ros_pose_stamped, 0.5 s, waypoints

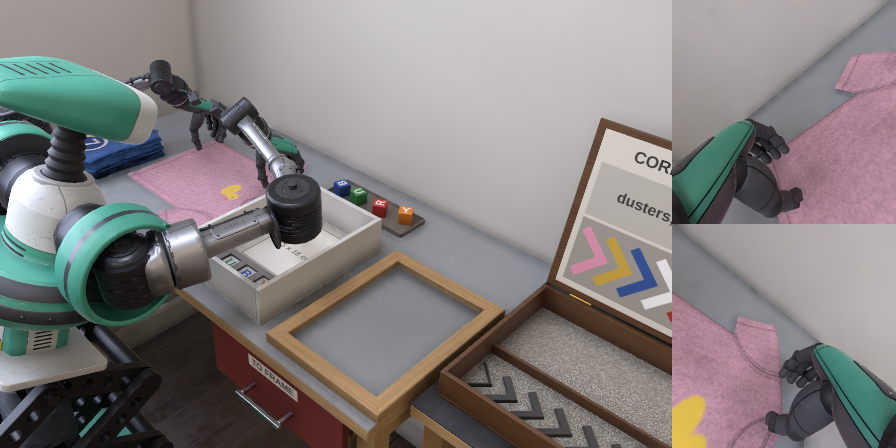R 615 30 45, 0 1 -100, 100 3 0, 47, tips 15 16 124, 21 78 125, 4 77 125, -12 78 122, -27 80 109. L 612 287 40, 0 -1 -100, -100 -2 0, 47, tips 15 -16 124, 21 -77 125, 4 -78 125, -12 -78 122, -27 -80 109. Base. Camera -276 -1080 873, 58 59 -56, 72 -69 2
right_pose: {position: {x: 0.6147, y: 0.0299, z: 0.0448}, orientation: {x: -0.698, y: -0.716, z: -0.003, w: 0.002}}
right_gripper: {position: 0.0469}
right_thumb: {thumb_x: 0.0149, thumb_y: 0.0158, thumb_z: 0.1243}
right_index: {index_x: 0.0209, index_y: 0.0778, index_z: 0.1252}
right_middle: {middle_x: 0.0041, middle_y: 0.0775, middle_z: 0.1249}
right_ring: {ring_x: -0.0124, ring_y: 0.0784, ring_z: 0.1217}
right_little: {little_x: -0.0274, little_y: 0.0804, little_z: 0.1091}
left_pose: {position: {x: 0.6116, y: 0.2869, z: 0.0403}, orientation: {x: 0.713, y: -0.701, z: 0.002, w: 0.002}}
left_gripper: {position: 0.0473}
left_thumb: {thumb_x: 0.0151, thumb_y: -0.0155, thumb_z: 0.1242}
left_index: {index_x: 0.0209, index_y: -0.0774, index_z: 0.1252}
left_middle: {middle_x: 0.0041, middle_y: -0.0783, middle_z: 0.1253}
left_ring: {ring_x: -0.0123, ring_y: -0.0783, ring_z: 0.1217}
left_little: {little_x: -0.0273, little_y: -0.0804, little_z: 0.1091}
base: {forward: 0.0000, left: 0.0000, turn_left: 0.000}

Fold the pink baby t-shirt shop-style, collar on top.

right_pose: {position: {x: 0.6169, y: 0.0298, z: 0.0216}, orientation: {x: -0.696, y: -0.718, z: -0.004, w: 0.001}}
right_gripper: {position: 0.0468}
right_thumb: {thumb_x: 0.0152, thumb_y: 0.0162, thumb_z: 0.1244}
right_index: {index_x: 0.0209, index_y: 0.0770, index_z: 0.1257}
right_ring: {ring_x: -0.0125, ring_y: 0.0788, ring_z: 0.1217}
right_little: {little_x: -0.0275, little_y: 0.0800, little_z: 0.1092}
left_pose: {position: {x: 0.6147, y: 0.2925, z: 0.0166}, orientation: {x: 0.713, y: -0.701, z: 0.002, w: 0.002}}
left_gripper: {position: 0.0480}
left_thumb: {thumb_x: 0.0152, thumb_y: -0.0154, thumb_z: 0.1242}
left_index: {index_x: 0.0209, index_y: -0.0783, index_z: 0.1256}
left_ring: {ring_x: -0.0124, ring_y: -0.0782, ring_z: 0.1216}
left_little: {little_x: -0.0273, little_y: -0.0799, little_z: 0.1091}
base: {forward: 0.0002, left: -0.0001, turn_left: 0.000}
